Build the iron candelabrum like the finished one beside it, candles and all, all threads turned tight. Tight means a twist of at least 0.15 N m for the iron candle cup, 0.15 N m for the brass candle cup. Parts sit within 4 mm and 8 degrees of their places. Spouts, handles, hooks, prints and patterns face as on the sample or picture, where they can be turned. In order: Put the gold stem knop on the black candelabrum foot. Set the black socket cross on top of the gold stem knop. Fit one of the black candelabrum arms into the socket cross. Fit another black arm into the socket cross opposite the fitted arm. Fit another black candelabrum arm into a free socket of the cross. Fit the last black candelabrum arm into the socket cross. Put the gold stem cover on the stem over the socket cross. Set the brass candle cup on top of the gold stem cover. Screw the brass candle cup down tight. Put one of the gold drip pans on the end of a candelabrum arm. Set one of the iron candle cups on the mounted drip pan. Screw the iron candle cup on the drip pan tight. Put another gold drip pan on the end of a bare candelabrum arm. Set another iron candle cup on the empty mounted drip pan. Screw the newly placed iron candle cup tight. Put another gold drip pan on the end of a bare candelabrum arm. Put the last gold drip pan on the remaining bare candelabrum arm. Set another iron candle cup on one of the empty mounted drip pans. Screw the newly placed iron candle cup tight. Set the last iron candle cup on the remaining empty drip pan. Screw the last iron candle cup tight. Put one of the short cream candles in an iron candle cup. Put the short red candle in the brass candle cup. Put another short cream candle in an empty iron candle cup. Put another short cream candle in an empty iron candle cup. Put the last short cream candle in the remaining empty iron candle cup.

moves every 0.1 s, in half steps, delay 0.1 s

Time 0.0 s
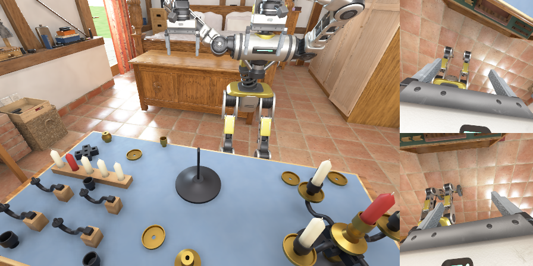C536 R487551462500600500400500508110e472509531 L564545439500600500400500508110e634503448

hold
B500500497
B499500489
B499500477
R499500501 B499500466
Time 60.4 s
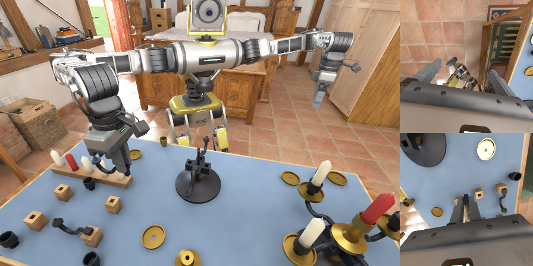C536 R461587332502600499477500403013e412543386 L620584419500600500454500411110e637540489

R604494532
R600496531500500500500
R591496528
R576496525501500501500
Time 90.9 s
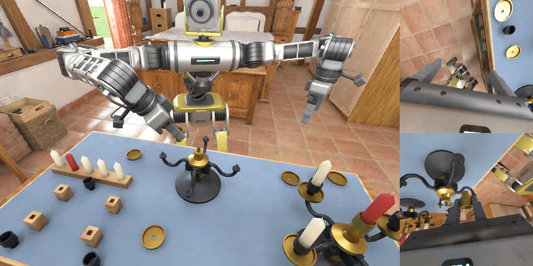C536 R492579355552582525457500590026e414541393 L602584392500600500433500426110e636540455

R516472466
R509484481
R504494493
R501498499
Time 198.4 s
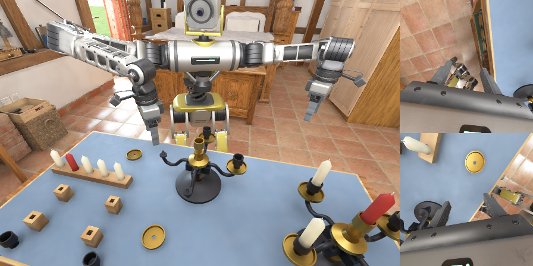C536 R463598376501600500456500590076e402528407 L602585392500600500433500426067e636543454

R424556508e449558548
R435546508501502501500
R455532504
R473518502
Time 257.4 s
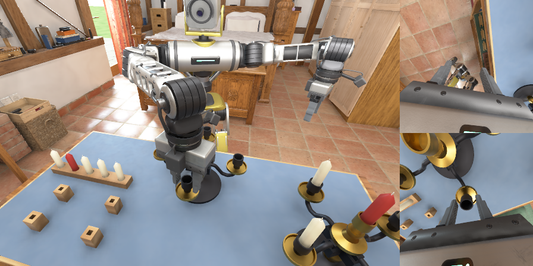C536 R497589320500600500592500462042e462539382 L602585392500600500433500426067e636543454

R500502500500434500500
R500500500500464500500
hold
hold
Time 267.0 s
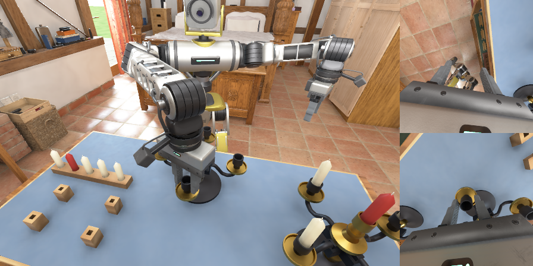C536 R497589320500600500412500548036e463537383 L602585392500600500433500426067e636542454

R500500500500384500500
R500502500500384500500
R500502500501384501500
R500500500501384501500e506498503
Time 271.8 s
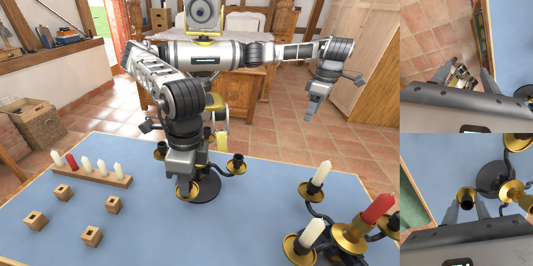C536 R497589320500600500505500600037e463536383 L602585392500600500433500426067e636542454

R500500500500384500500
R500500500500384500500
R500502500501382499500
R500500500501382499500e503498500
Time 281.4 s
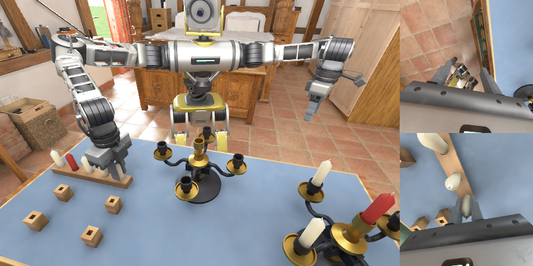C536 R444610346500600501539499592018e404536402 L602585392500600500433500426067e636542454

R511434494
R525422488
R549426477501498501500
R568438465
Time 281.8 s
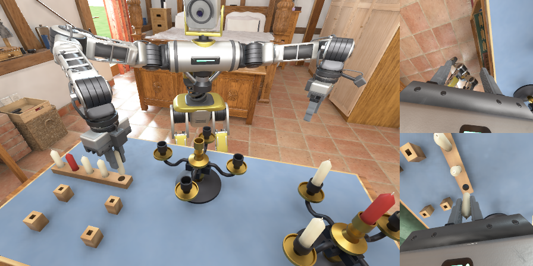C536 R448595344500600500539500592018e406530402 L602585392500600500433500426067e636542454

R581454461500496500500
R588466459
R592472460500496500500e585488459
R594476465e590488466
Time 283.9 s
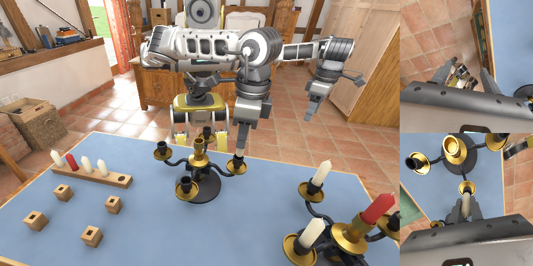C536 R530573339500600501530499596018e481528390 L602585392500600500433500426067e636542454

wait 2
R499500501
R499500504499498501500
R500502503
R500506500
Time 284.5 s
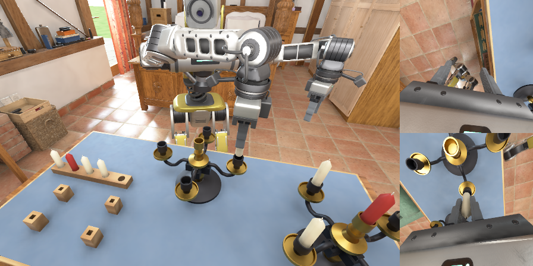C536 R529573339499600500529500596018e480527390 L602585392500600500433500426067e636542454

R500514500
R500518500
R500522500
R500524500
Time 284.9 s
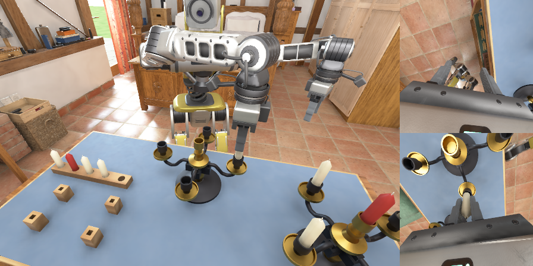C536 R530576339499600500529500596018e479528389 L602585392500600500433500426067e636542454

R499528499
R499530499
R499530499
R499526499
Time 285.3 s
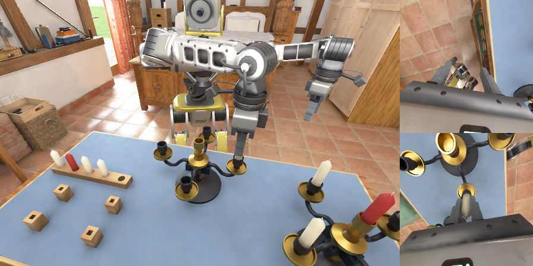C536 R530580340500600500529500596018e477529388 L602585392500600500433500426067e636542454

hold
hold
R499508499
R499502499e504494504
R499500499
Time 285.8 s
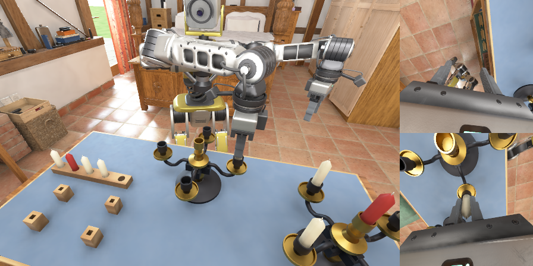C536 R530581340500600500529500596018e477530388 L602585392500600500433500426067e636542454

hold
R499500499500500500500
hold
R499500499500500500513
hold
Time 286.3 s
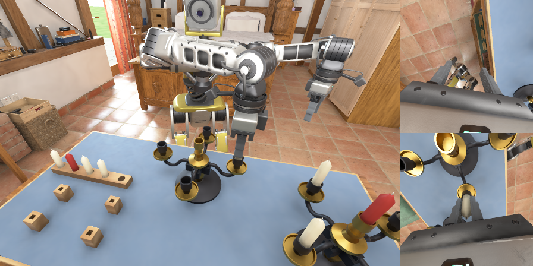C536 R530581340500600500529500596018e477529388 L602585392500600500433500426067e636542454

hold
hold
R500496500
R500480500
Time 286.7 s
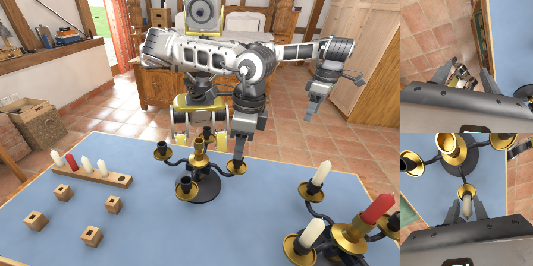C536 R529581339500600500529500596031e477529388 L602585392500600500433500426067e636542454

R494458500
R472444507
R445440509
R418458511
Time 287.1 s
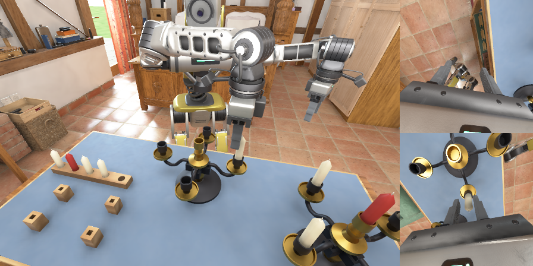C536 R525571340499600500529500596031e475525389 L603585392500600500433500426067e636542454

R400484516e387460503
R393504517e383472511
R393516517e389488513
R394524516e396498517
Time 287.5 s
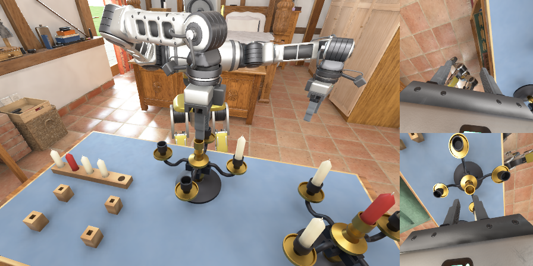C536 R503569343500600500529500596031e452517389 L602585392500600500433500426067e636542454

R394526516
R396528517
R396526517500500500507
R396526517
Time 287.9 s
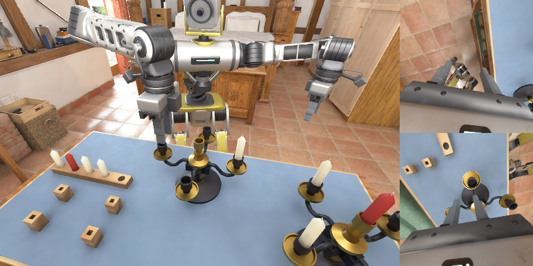C536 R482574345500600500529500596031e429518394 L602585392500600500433500426067e636542454

R396526517e425516539
R396528514e431518542
R396526514e433524544
R396526517e438528546
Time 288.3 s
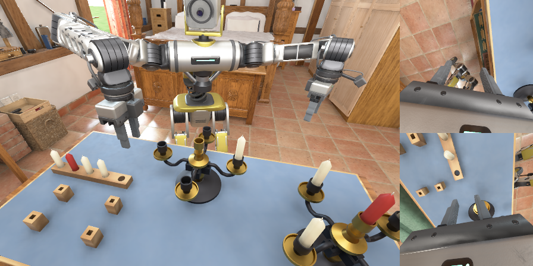C536 R456580349500600500529500596038e410523402 L602585392500600500433500426067e636542454

R396526517e442530547
R396526517e448532547
R397526516e453534547
R397528516e457540545
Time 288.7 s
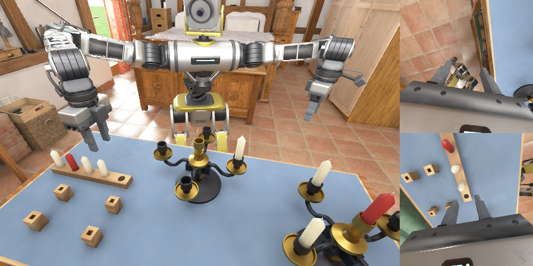C536 R432586352500600500529500596038e397529413 L602585392500600500433500426067e636542454

R397526516e463544542
R407524514
R423520512
R445514509
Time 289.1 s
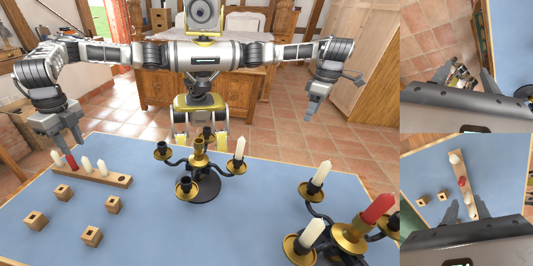C536 R411592354500600500529500596038e388538422 L602585392500600500433500426067e636542454

R468508505
R487502502
R497500500
hold
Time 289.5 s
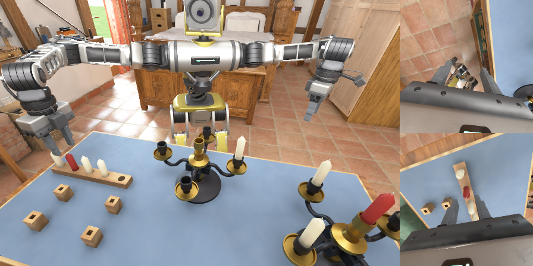C536 R405593355500600500529500596038e386541425 L602585392500600500433500426067e636542454

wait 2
R501514499
R501530499
R500546500
R500554500
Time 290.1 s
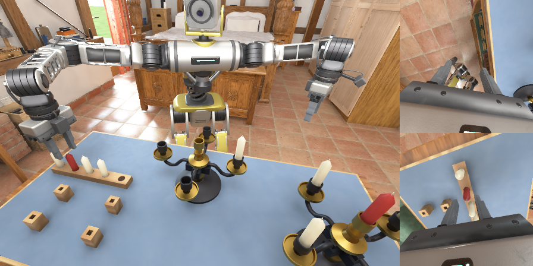C536 R405598355500600500529500596038e386541425 L602585392500600500433500426067e636542454

R500554500
R500548500
R499534501
R500520500
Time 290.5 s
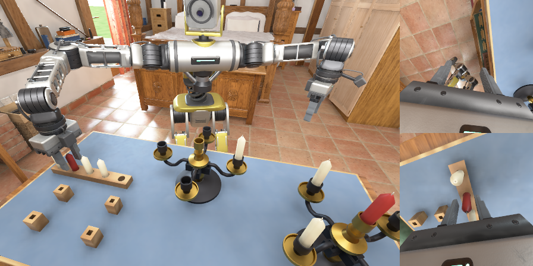C536 R405609355500600500529500596038e386544424 L602585392500600500433500426067e636542454

R500508500
hold
R500500500501500499462
R500500500
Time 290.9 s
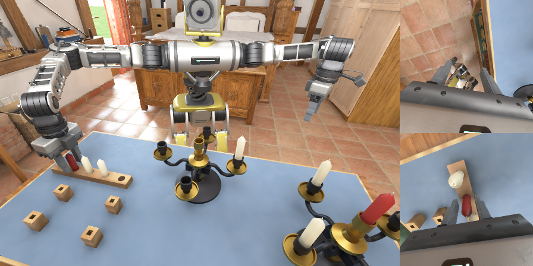C536 R405611355500600500529500596038e386545424 L602585392500600500433500426067e636542454

hold
hold
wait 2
R500480500
R500458500
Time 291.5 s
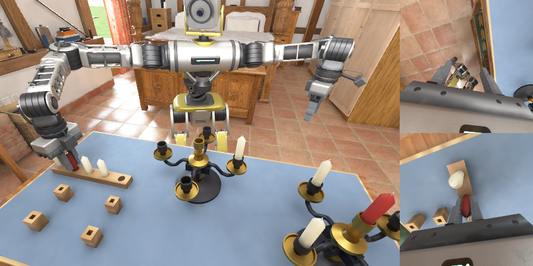C536 R405611355500600500529499596018e386545424 L602585392500600500433500426067e636542454

R504434501
R510416501
R524408504
R543412507500498500500
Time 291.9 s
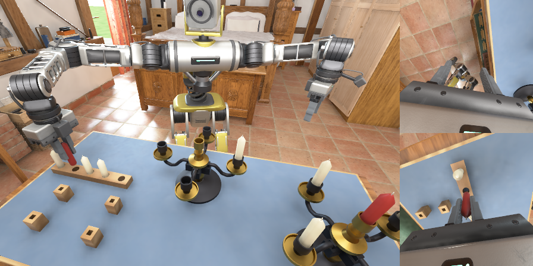C536 R406597355501600500529500596018e386542425 L602585392500600500433500426067e636542454

R563424509500496500500
R577438512501496501500
R587454513501494501500e518468478
R594466514500494500500e519466480
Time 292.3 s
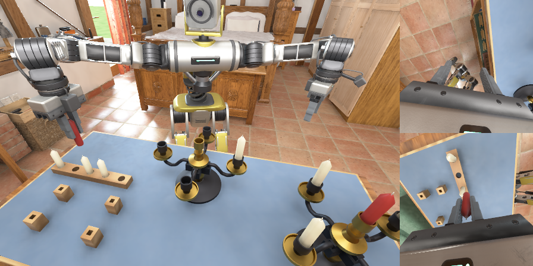C536 R419580358500600500527500596018e388537422 L602585392500600500433500426067e636542454

R598476513499494499500
R599480511501494499500
R601482504501494499500
R600482498500494500500
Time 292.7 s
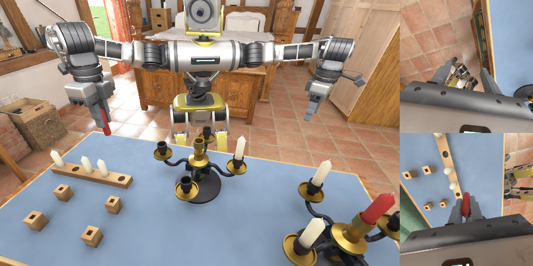C536 R437574361500600500522500597018e394530416 L602585392500600500433500426067e636542454

R600480493499494499500e555464453
R600480484500494497500e562462454
R597480476501494499500
R595482472500494500500
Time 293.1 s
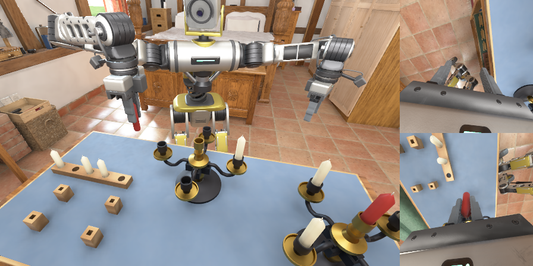C536 R462569360500600500517500598018e407522405 L602585392500600500433500426067e636542454

R594482467499494499500
R591482462499494499500
R591482459500494500500
R589482461500494500500e598488469
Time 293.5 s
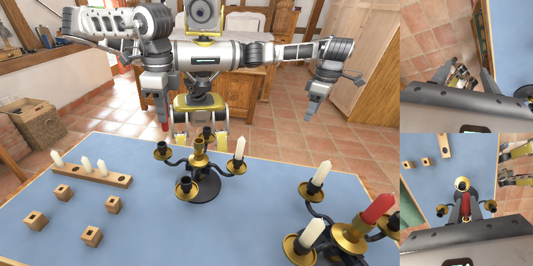C536 R484565354500600501513499599018e425518395 L602585392500600500433500426067e636542454

R580490465499496499500
R563500471497496500500
R539508482
R518512492
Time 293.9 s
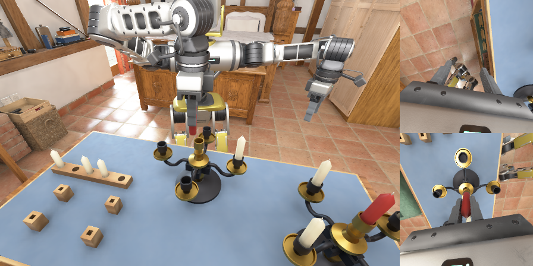C536 R502563346500600501509499600018e445518390 L602585392500600500433500426067e636542454

R504510496
hold
R500500500
hold
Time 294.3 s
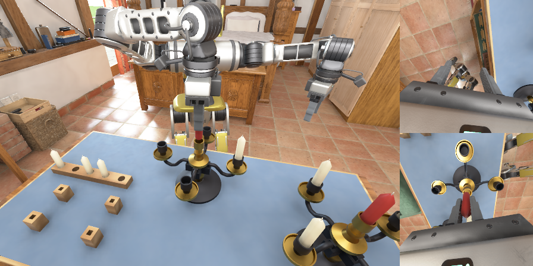C536 R504565345500600500509500600018e447519389 L602585392500600500433500426067e636542454

hold
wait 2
R499500501
R499500504
R500504503
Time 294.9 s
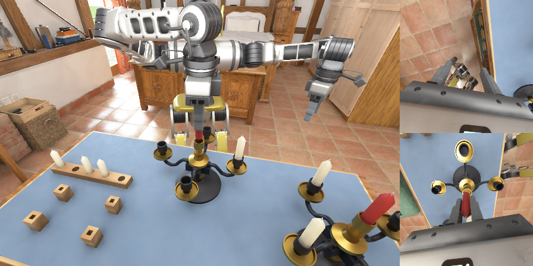C536 R504565345500600500509500600018e447519389 L602585392500600500433500426067e636542454

R500508500500498500500
R500514500
R500518500
R500522500
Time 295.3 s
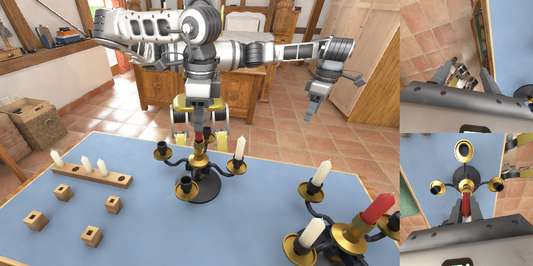C536 R504567346500600500508500600018e447519389 L602585392500600500433500426067e636542454

R500524500
R500526500
R499530499
R499530499
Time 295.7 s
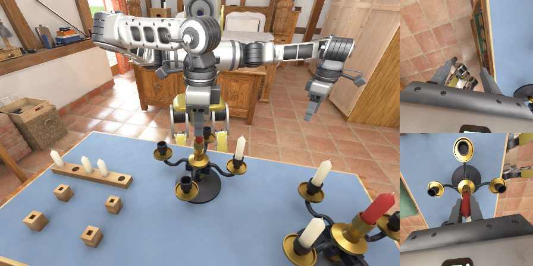C536 R504571346500600500508500600018e446521388 L602584392500600500433500426067e636542454

R499524499
R499518499
R499516499
R499508499
R499502499
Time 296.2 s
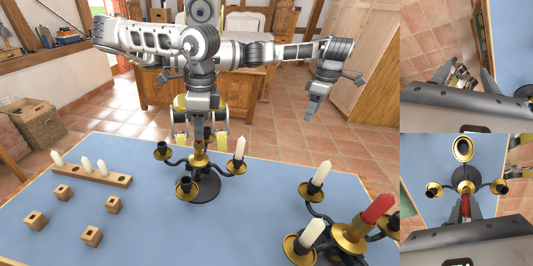C536 R504573346500600500508500600018e445522387 L602585392500600500433500426067e636542454

R499500499
hold
hold
R500500500500500500513
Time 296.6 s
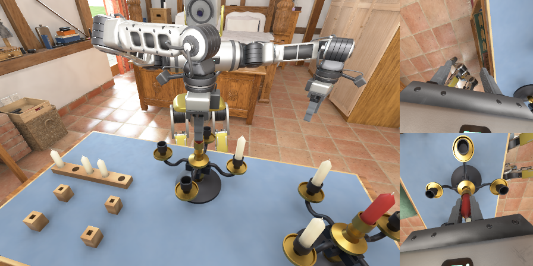C536 R504573346500600500508500600018e445522387 L602585392500600500433500426067e636542454

hold
hold
hold
R500488500e504488504
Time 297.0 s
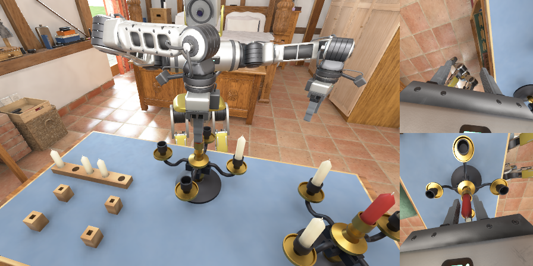C536 R504573346500600500508500600031e445522387 L602585392500600500433500426067e636542454

R500470500
R497444500
R493420499
R484408496
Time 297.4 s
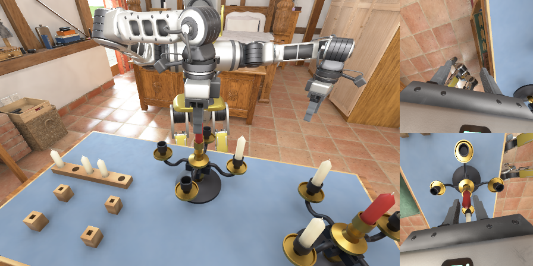C536 R503564346500600500508500600031e446519389 L602585392500600500433500426067e636542454

R473404494
R454418490500496500500
R433446484500494500500e482480516
R416482478500494500500
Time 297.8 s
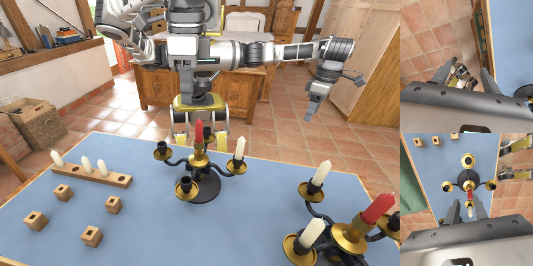C536 R496545344500600500506500600031e448513392 L602585392500600500433500426067e636542454

R409514477500494500500
R406538480500494500500
R406548486499494501500
R408550493499494501507
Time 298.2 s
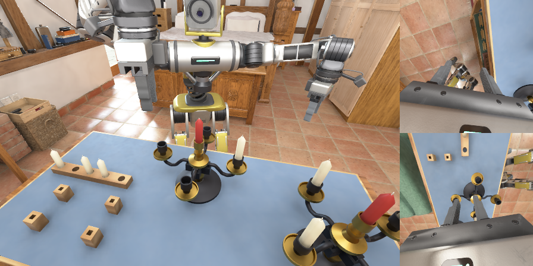C536 R475549339501600500501500600031e436515393 L602585392500600500433500426067e636542454

R409550500501494501500e430524519
R410550506501494501500e431522526
R410550514500494500500e427528530
R410550523500494500500e426532538
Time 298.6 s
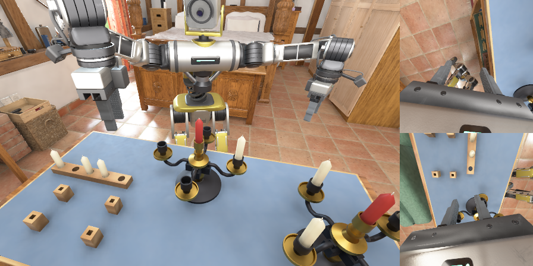C536 R455560338500600500497500600038e419520397 L602585392500600500433500426067e636542454

R412550530500494500500e429530543
R416550534500494500500
R418550535500494500500
R420556538500494500500
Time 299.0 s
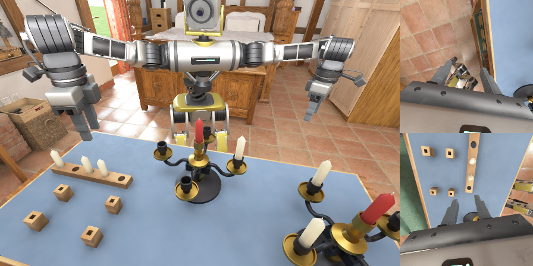C536 R435572345500600500492500600038e403528406 L602585392500600500433500426067e636542454

R426566535500494500500
R440570529
R458568521503498500500
R476556511
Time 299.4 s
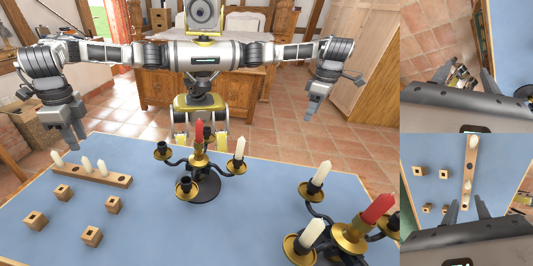C536 R420586351500600500488500599038e392537416 L602585392500600500433500426067e636542454

R490538505500498500500
R499520501
R500508500
hold
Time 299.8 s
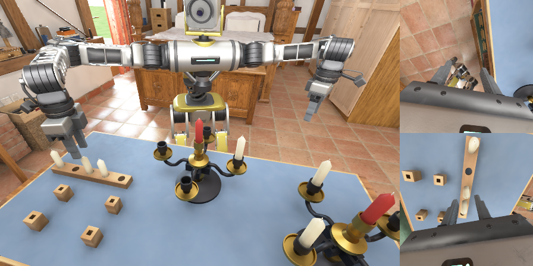C536 R418594352501600500487500599038e389541419 L602585392500600500433500426067e636542454

hold
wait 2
R500514500
R500530500e500500500
R500544500
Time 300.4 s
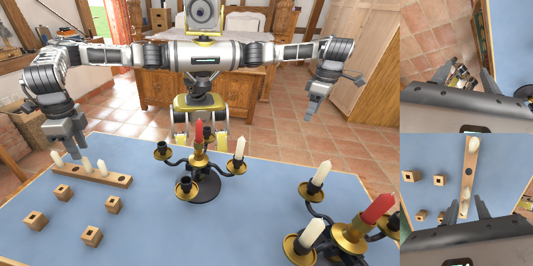C536 R418595352501600500487500599038e389541418 L602585392500600500433500426067e636542454

R501550499
R500554500
R499548499499502501500
R500534500
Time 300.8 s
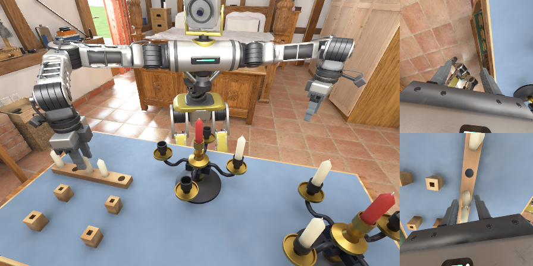C536 R418606352500600500487500599038e390543418 L602585392500600500433500426067e636542454

R500520500500500500500
R500508500
hold
R500500500500500500462
